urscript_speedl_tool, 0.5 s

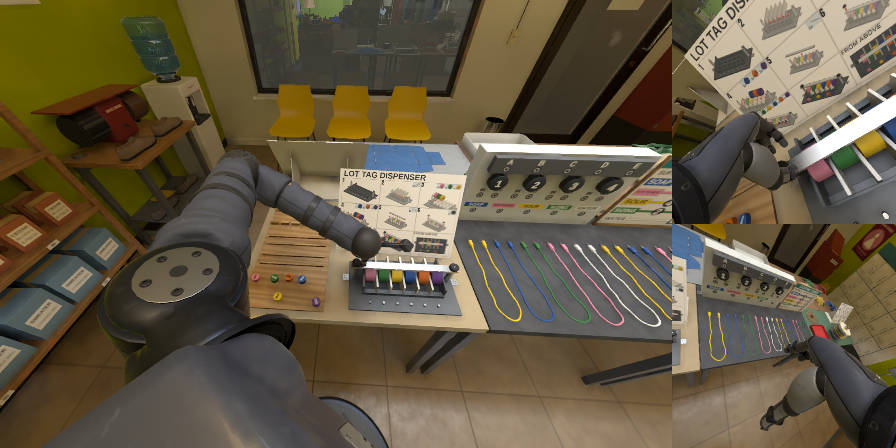R 524 176 71, 0 100 0, 72 0 70, 96, tips 15 -12 123, 21 106 124, 4 106 125, -13 107 122, -28 104 102. L 85 582 424, 0 100 0, -5 0 -100, 18, tips 15 -23 124, 16 -68 125, 6 -44 74, -10 -40 66, -22 -39 60. Base. Head 46 45. Camera 682, 0 71 70, 100 0 0

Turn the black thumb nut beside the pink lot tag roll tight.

speedl(in_tool([-0.002, 0.000, 0.000, 0.00, 0.00, 0.00]), a=5) # right
rq_move(0) # right
set_thumb([0.000, 0.000, 0.000]) # right
set_index([0.000, 0.000, 0.000]) # right
set_middle([0.000, 0.000, 0.000]) # right
set_ring([0.000, 0.000, 0.000]) # right
set_little([0.000, 0.000, 0.000]) # right
speedl(in_tool([-0.052, 0.006, 0.000, -0.01, 0.00, -0.04]), a=5) # left
rq_move(227) # left
set_thumb([-0.002, 0.000, 0.000]) # left
set_index([-0.002, -0.002, 0.000]) # left
set_middle([0.000, 0.000, 0.000]) # left
set_ring([0.000, 0.000, 0.000]) # left
set_little([0.000, 0.000, 0.000]) # left
set_base([0.000, 0.000, -0.002])
set_head([0.00, 0.00])
